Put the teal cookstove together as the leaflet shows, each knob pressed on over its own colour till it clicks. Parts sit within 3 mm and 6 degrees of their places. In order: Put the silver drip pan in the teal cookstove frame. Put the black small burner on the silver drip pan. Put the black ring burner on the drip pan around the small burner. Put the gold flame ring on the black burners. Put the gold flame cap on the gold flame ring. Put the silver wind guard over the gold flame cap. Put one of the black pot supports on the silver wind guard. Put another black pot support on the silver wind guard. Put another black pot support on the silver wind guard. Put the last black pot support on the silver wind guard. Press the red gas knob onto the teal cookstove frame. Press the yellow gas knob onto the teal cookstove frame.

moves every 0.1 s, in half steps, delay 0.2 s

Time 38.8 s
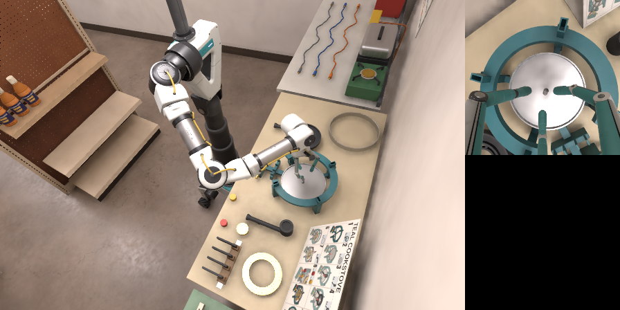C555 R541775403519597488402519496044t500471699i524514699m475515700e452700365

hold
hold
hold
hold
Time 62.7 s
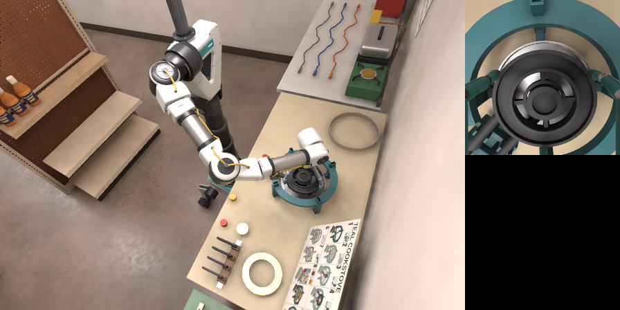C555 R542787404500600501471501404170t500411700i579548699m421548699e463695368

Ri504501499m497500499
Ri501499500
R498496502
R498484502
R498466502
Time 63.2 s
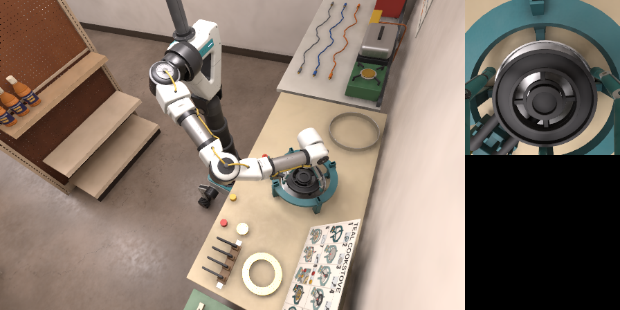C555 R542787404500600501471501404175t500403699i585550699m416549699e463695368

R498434502
R498406498500500498500t500498499i502501499m498501499
R488384484497502495500
R476380464494504491500
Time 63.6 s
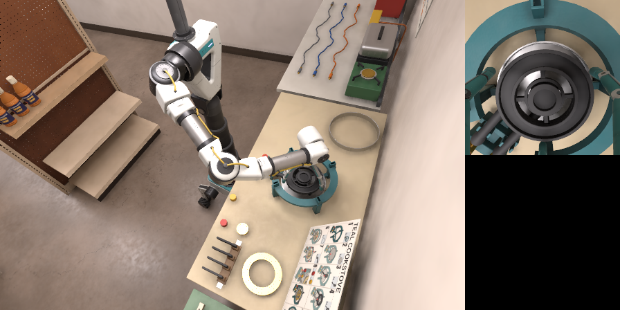C555 R542781404500600501471501404175t500403699i584549699m416549699e462691366

R457398436488506484500m499500500
R443426410485508479500
R431462393484510475500
R427486385484510475500
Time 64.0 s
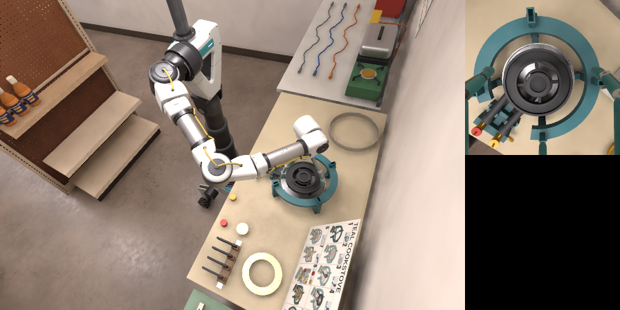C555 R538763397506600496469499405175t500401698i586550698m414550698e452683357

R424504382485510477500
R426508381485510479500
R428512381486510483500
R430512380489510488500
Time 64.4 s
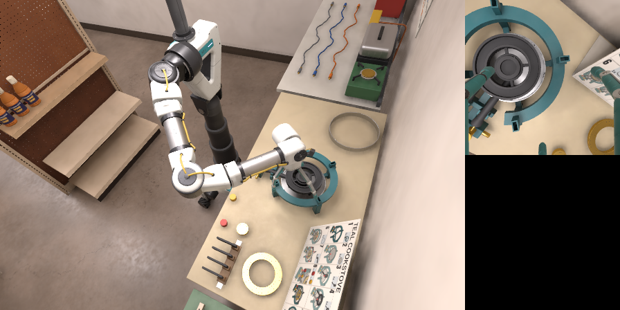C555 R527761377520597487463495407175t500401698i586550698m414550698e430679349

R432514380490510494500
R432516380494510499500
R434518378497510503500
R434516378502510508500
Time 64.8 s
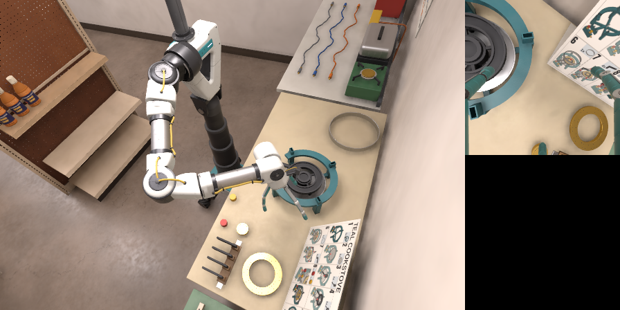C555 R516763357525594479457492410175t500401698i586550698m414550698e412676347

R435518375507510511500
R435520375512510516500
R437522375518510516500
R437522375521510520500
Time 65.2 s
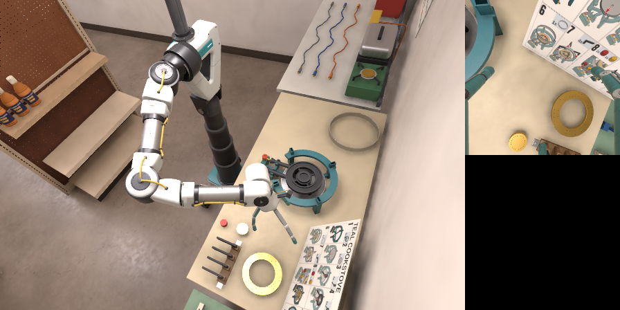C555 R504767336520596480453491412175t500401698i586550698m414550698e403673347

R437530377523510521500
R441538384523510521500
R449554401520508518500
R461568425515506513500
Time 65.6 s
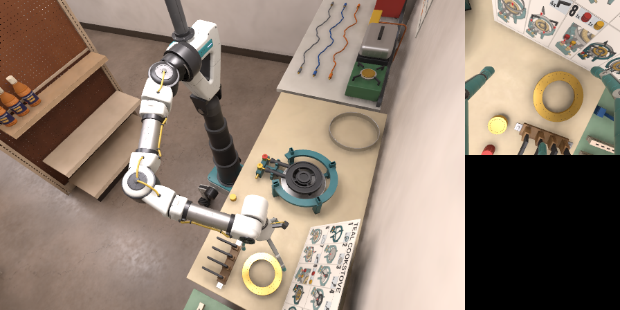C555 R493772316508599491448497414175t500401698i586550698m414550698e405675347

R475582454508504508500
R487588480503502505500
R495578495
R498560502
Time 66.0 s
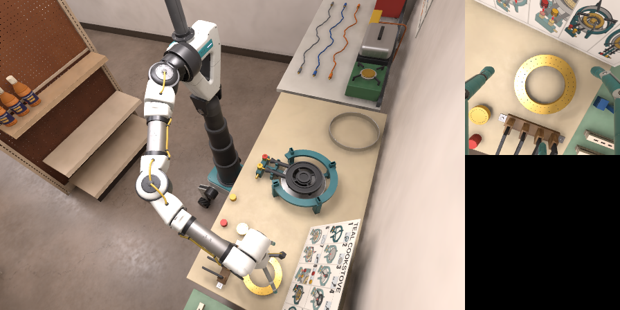C555 R486783304501600501446501416175t500401698i586550698m414550698e414681348

R498532502
hold
hold
R499498504
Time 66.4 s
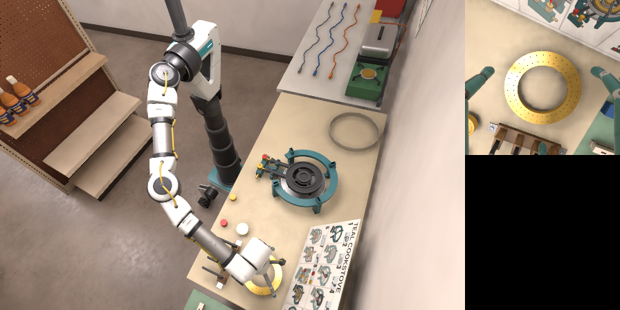C555 R485793303500600501446500416175t500401698i586550698m414550698e417685350

hold
hold
R498504502
R500514502500498498500
R501528504498496498500
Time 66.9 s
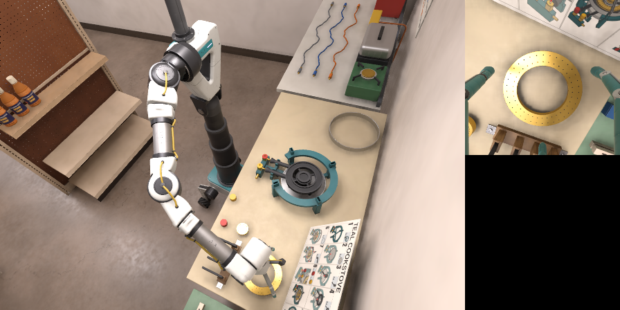C555 R485794303500600500445500416175t500401698i586550698m414550698e417685350

R501538504
R499540504
R501532504t500502501i496498501m502499501
R500518502t500508502i492495502m507496502
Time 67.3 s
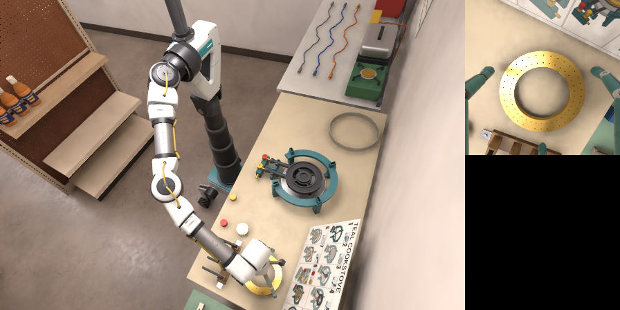C555 R486800303500600500447500415175t500401698i586550698m414550698e419688351

Rt500511501i490494501m510494501
Rt500511501i490494501m509495501
R499496504500502500500t500504500i500499500
Rt500508502i492495503m509495503
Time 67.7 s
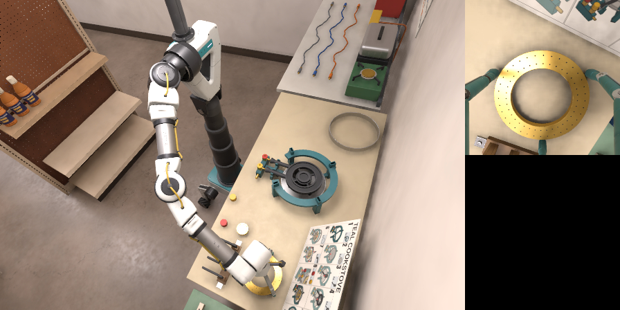C555 R486803303500600500447500415162t500411699i575544700m424544699e420690352

Rt500521504i473485505m526484505
Rt500534505i456475504m542474505
R498496502500502500500t500536505i455474503m544473504
hold
Ri456473503
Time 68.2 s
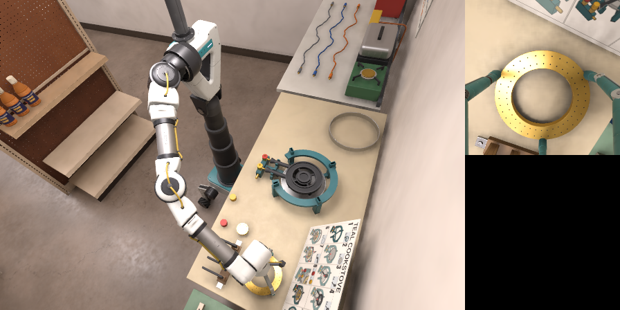C555 R486802303500600500446500416157t500414700i573543701m427543701e420690351

Rm543474503
R499496504500502500500
R499484504
R499468504
R501434504e482466486
R501402504
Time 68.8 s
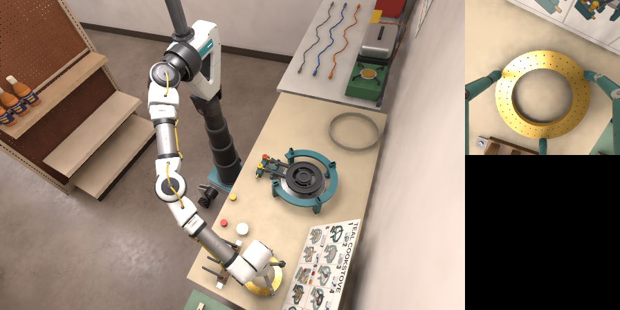C555 R486802303500600500445500416157t500415700i573543701m427543701e420689351

R501372506
R503362514
R516364533t500534504i456471503m543473503
R530380559
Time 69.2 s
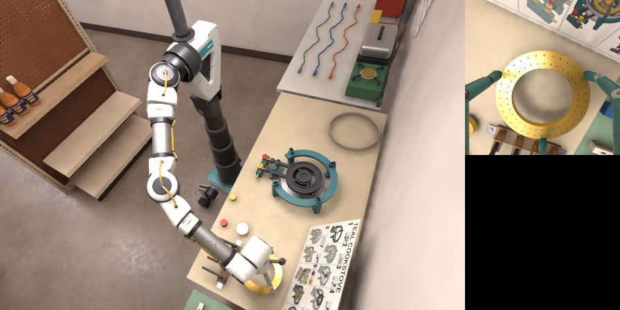C555 R486787303500600500445500416157t500415700i573543701m427543701e413680348

R544410588
R555442609
R562470621
R565486625
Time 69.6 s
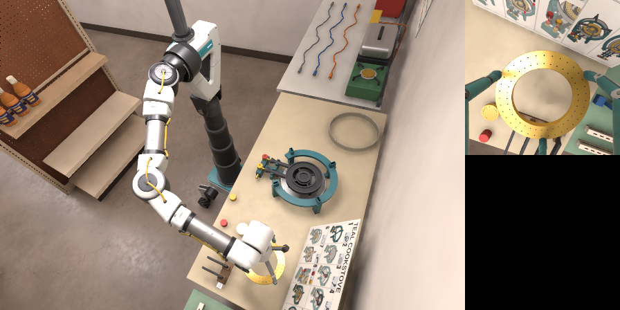C555 R491769313500600499445500416157t500414700i574543701m427543701e411674346

R568492628
R567492626
R568494628
R565494627e561512509
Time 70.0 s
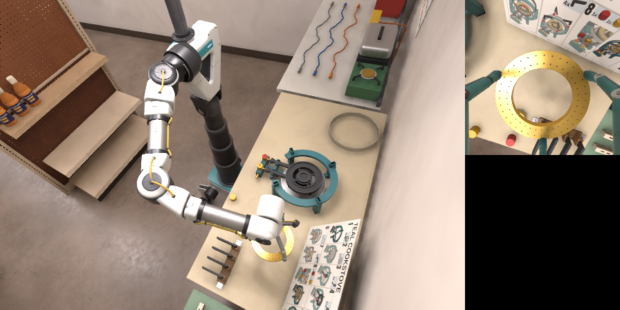C555 R502768332500600499445500416157t500414700i574543701m427543701e417675347

R566494629e562512511
R566494629e571514515
R566496629m542472503e574518518
R565494627e579518523
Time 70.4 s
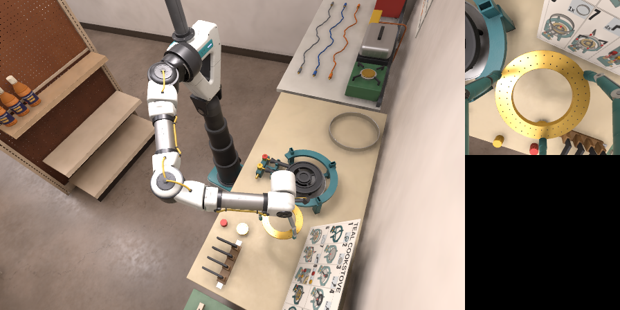C555 R514767353500600500445500416157t500414700i574543701m427543701e428678348

R568494628e582518527
R567494626
R565496627
R565496627i457471503m542473503
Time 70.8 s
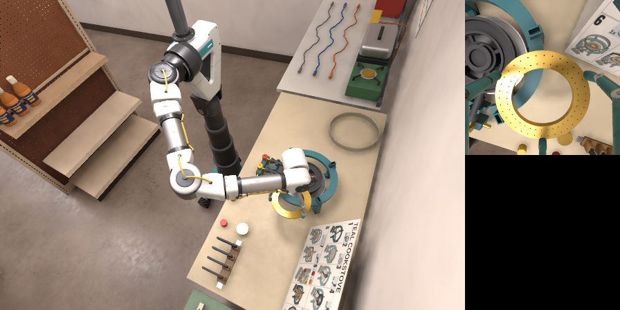C555 R525767373500600500445500416157t500414700i573543701m427543701e442681352

R563498625
R559502616
R545520592
R531538565
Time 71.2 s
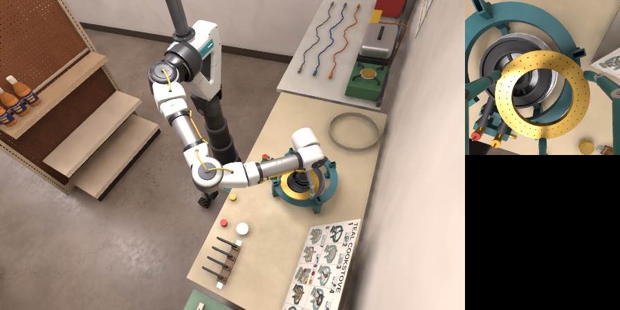C555 R536768393500600500445500416157t500414700i573543701m427543701e457684360

R516546535
R505542515
R501524504
hold
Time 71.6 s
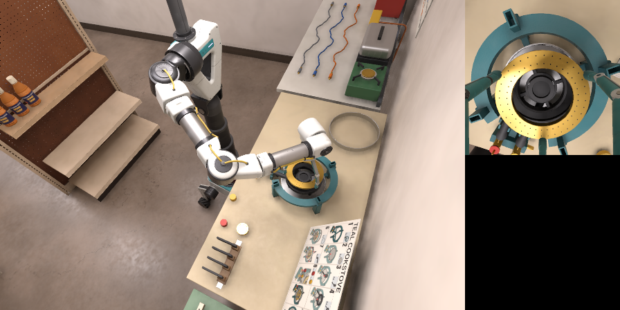C555 R542774403499600500445499417157t500414700i573543701m427543701e463688365

R498500502500500498500i457470503
hold
hold
hold
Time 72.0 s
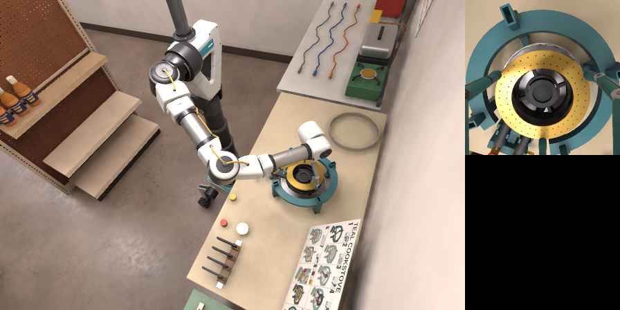C555 R542777403500600500445500416157t500414700i574543701m427543701e463689365

R501494504
hold
R503494503
hold
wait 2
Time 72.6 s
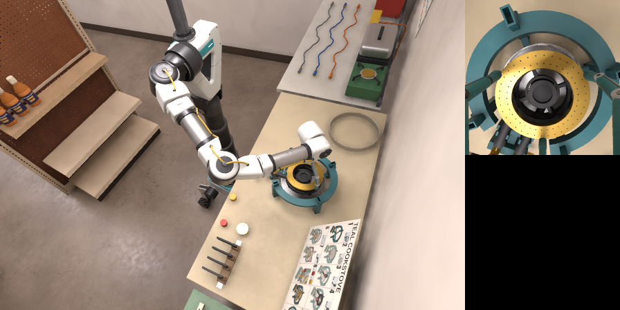C555 R542777403500600500445500417157t500414700i574543701m427543701e463689365

hold
R499496504501500504500
R497496505503500505500
R497498505504500509500t500535504i457469503m541473503
R495498503504500509500
R497504503
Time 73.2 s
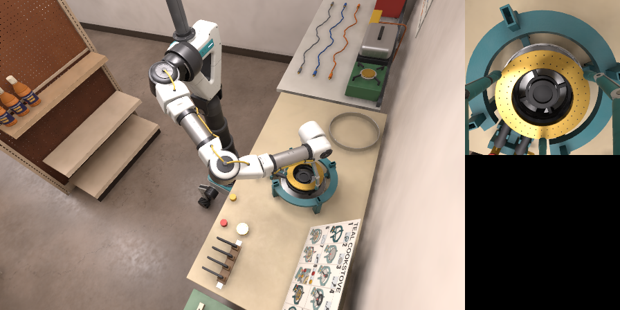C555 R542777404498600501445500416157t500414700i574543701m427543701e464689366

R498508502501500504500
R502508502
R506502499
R506500501500500498500
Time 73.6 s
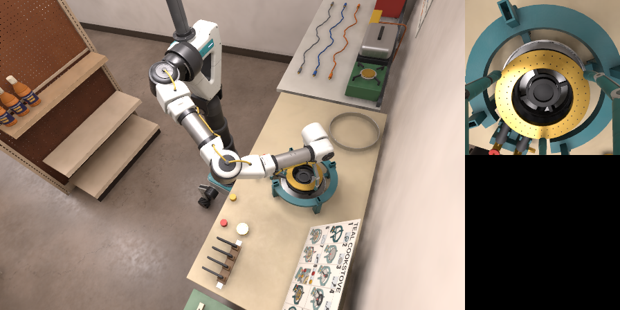C555 R542779404494600503445499416157t500414700i574542701m427543701e465690367

R502500502499500496500
R499502504497500495500
R495504505496500493500
R495506505496500493500
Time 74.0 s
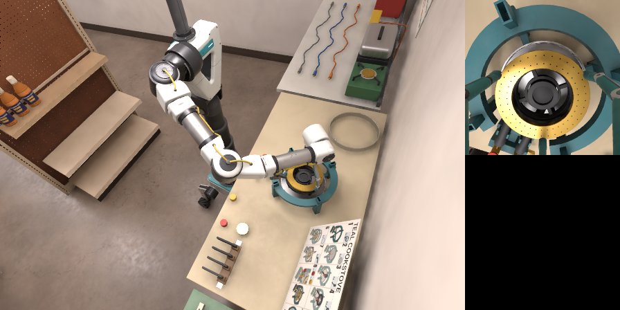C555 R542780403495600502445500416157t500414700i574542701m427543701e465690367

R495506505497500495500m540472503
R495502505497500497500
R497500503
hold
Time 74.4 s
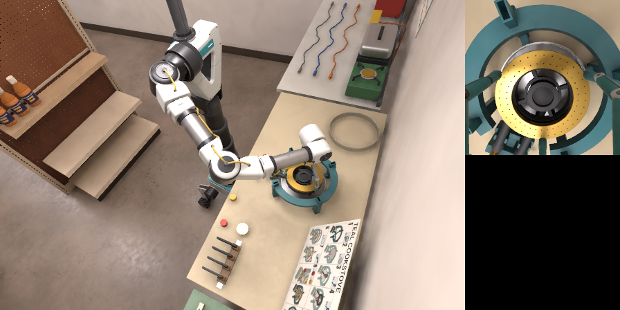C555 R542781404499600500445500416157t500414700i574542701m427542701e464691367

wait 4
R496498501
hold
hold
hold
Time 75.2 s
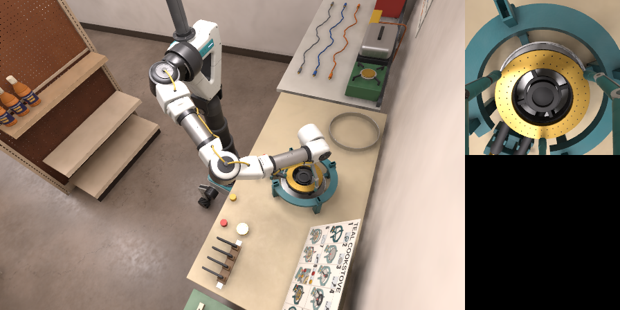C555 R542782404500600500445499416157t500414700i574542701m427542701e463691366

hold
R498500502t500518504i478485504m520486504
Rt500501500i500500501m500500501
Rt500499500i501500500m499500500
Rt500499500i501501500m499501500
Rt500499500i501500500m499500500
Rt500498500i501501500m498501500
Rt500494501i506504500m494503500
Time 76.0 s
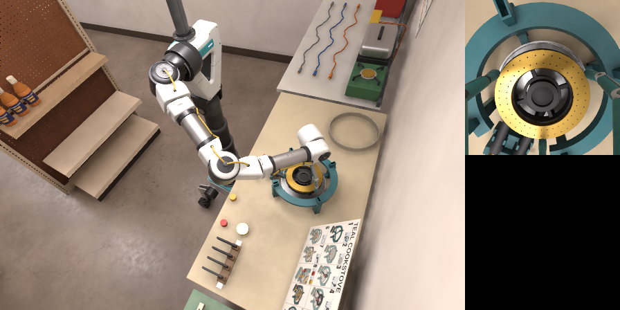C555 R542782403500600500445499417165t500410699i577544700m424544701e463691366

Rt500494500i506504499m494503499
Rm496502499
Ri500500499
R498490502
R498478502
R498454502
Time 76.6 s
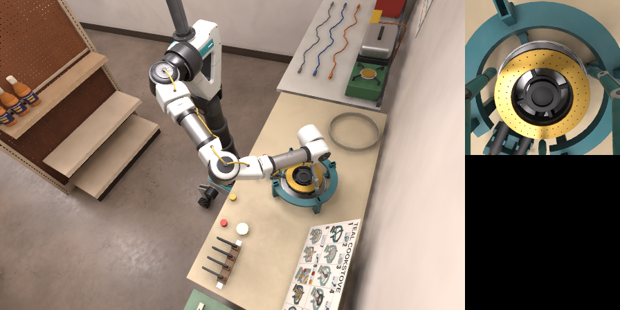C555 R542782403499600500445500417175t500404699i582547699m418547700e463691366

R496424501500500498500
R481402490496500493500t500506500i495497500m505498500
R455394475493500487500t500512500i490494500m509495500
R427412457489500480500t500512500i489494500m510494500
